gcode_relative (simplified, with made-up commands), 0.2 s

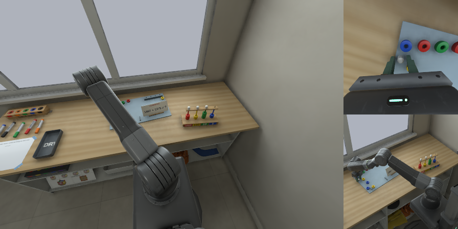R 688 317 24, -1 0 -100, 40 -92 0, 32. Base. Head -11 49. Camera -91 -13 764, 64 -13 -75, -20 -98 0

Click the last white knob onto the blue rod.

G91 G1 X0.5 Y-0.2 Z-0.5 A0.0 B0.0 C0.0 S0.0
